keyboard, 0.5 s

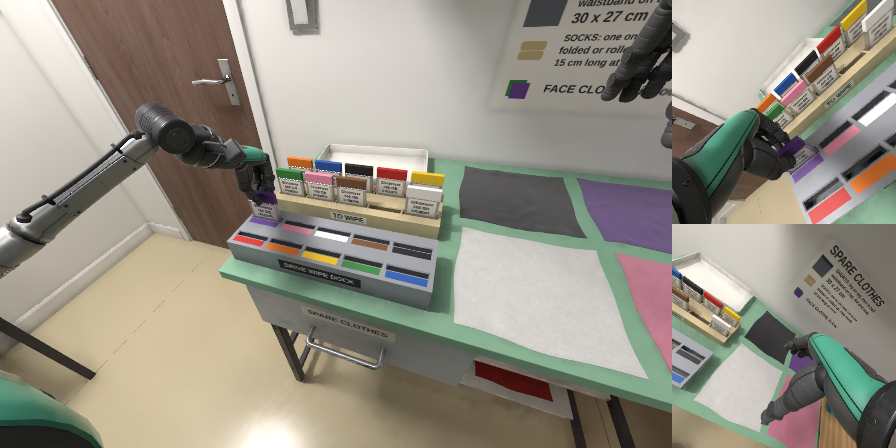R 278 102 257, 0 100 0, 34 0 94, 96, tips 15 -12 123, 21 106 124, 4 106 125, -13 107 122, -28 104 102. L -177 314 465, 2 100 8, -49 8 -87, 12, tips 16 -31 125, 21 -59 127, 4 -57 125, -12 -56 121, -28 -55 110. Base. Head 20 30. Camera 1231, -5 66 75, 100 7 0

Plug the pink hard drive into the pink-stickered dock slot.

L> z20 thumb 0 5 0 index 0 -7 -1 middle 0 -9 1 ring 0 -10 0 little 1 -14 -1
